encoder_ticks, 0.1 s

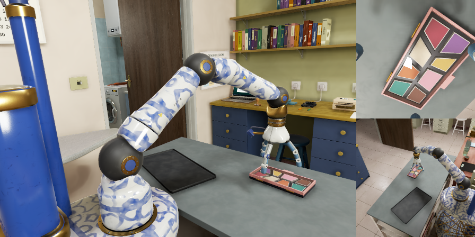R joints 9 47 -16 73 14 62 -23, 605 -177 94, 2 0 -100, 100 -6 2, 142, tips 0 -82 146, 71 41 146, -71 41 146. Torso joints 477. Base. Camera -246 -517 506, 69 68 -25, 69 -72 -6
2147,2579,1865,2873,2203,2749,1788,142,0,-82,146,71,41,146,-71,41,146,477,0,0,2048

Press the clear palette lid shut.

2144,2562,1863,2895,2200,2749,1787,142,0,-83,147,71,41,146,-71,41,146,477,0,0,2048
